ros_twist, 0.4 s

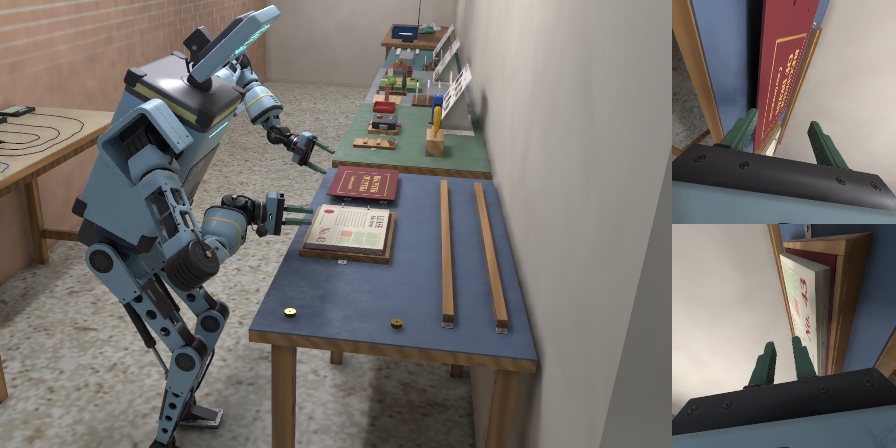R 439 -77 82, 95 29 -11, -11 -1 -99, 23. L 413 439 83, 90 -31 -31, 33 0 94, 70. Base. Camera 732 -1765 778, -12 92 -39, 99 14 4

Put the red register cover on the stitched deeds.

right_twist: {linear: {x: 0.199, y: -0.124, z: 0.033}, angular: {x: -0.31, y: 0.49, z: -0.07}}
right_gripper: {position: 0.044}
left_twist: {linear: {x: 0.000, y: 0.000, z: 0.000}, angular: {x: 0.00, y: 0.00, z: 0.00}}
left_gripper: {position: 0.070}
cmd_vel: {linear: {x: 0.000, y: 0.000}, angular: {z: 0.000}}
